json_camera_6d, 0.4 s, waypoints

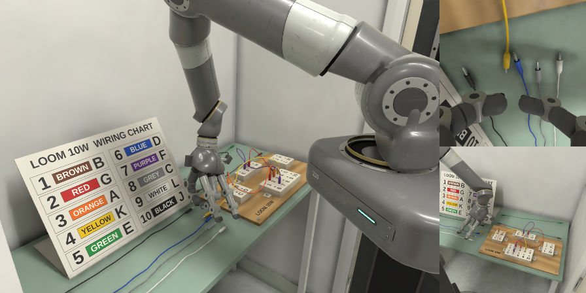R -58 175 911, -11 99 12, 62 17 -77, 13, tips 0 -19 158, 30 125 157, 0 17 160, -30 124 157. Base. Camera 562, 1 -92 -38
{"arm": {"position": [-0.058, 0.175, 0.911], "rotation": [0.780, 0.010, 0.626, 0.616, 0.166, -0.770], "gripper": 0.013, "thumb": [0.000, -0.019, 0.158], "index": [0.030, 0.125, 0.157], "middle": [0.000, 0.017, 0.160], "ring": [-0.030, 0.124, 0.157]}, "base": [0.000, 0.000, 0.000]}

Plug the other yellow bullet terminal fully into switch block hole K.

{"arm": {"position": [-0.052, 0.180, 0.919], "rotation": [0.764, -0.210, 0.610, 0.642, 0.162, -0.749], "gripper": 0.012, "thumb": [0.000, -0.019, 0.158], "index": [0.030, 0.125, 0.157], "middle": [0.000, 0.017, 0.160], "ring": [-0.030, 0.125, 0.157]}, "base": [0.000, 0.000, 0.000]}
